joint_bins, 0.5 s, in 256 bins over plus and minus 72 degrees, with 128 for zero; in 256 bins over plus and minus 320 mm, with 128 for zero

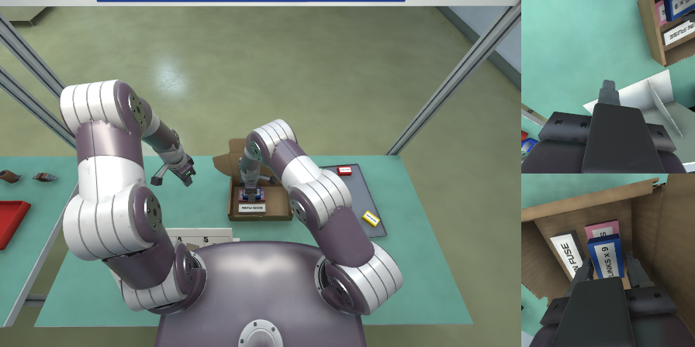R joints -31 67 10 82 -1 21 -59, 436 40 46, 0 0 -100, 100 2 0, 59. L joints 13 19 37 99 -1 27 -51, 399 270 202, -2 0 -100, -63 -77 1, 0. Torso joints 883. Base. Head 0 58. Camera 13 2 884, 53 0 -85, 0 -100 0

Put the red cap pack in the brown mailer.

130 109 129 142 128 131 126 170 128 128 128 128 128 128 128 0 128 128 128 128 128 128
